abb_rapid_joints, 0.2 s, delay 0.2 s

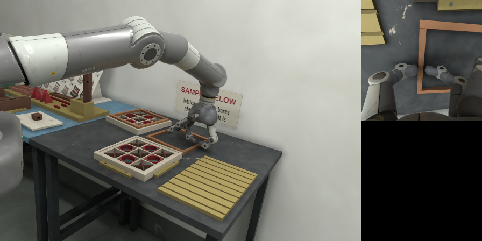R joints -7 71 26 45 -44 81 -113, 771 236 16, -3 9 -100, -40 91 9, 15, tips 0 -20 158, 30 125 157, 0 18 160, -30 124 157. Torso joints 701. Camera 175 -613 447, 49 81 -31, 87 -48 11
MoveAbsJ [-6.5,70.9,26.4,44.7,-44.3,81.1,-113.0], vmax, fine, tool0;
g_MoveTo 14.8;
Set_thumb [0.0,-20.5,158.0];
Set_index [30.3,124.7,156.9];
Set_middle [0.0,17.7,160.1];
Set_ring [-30.3,124.4,156.9];
Set_torso [701.4];

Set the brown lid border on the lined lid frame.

MoveAbsJ [-6.6,71.4,26.4,44.5,-44.2,80.6,-112.8], vmax, fine, tool0;
g_MoveTo 3.1;
Set_thumb [0.0,-16.6,157.6];
Set_index [30.3,124.8,156.8];
Set_middle [0.0,11.2,160.0];
Set_ring [-30.3,124.4,156.8];
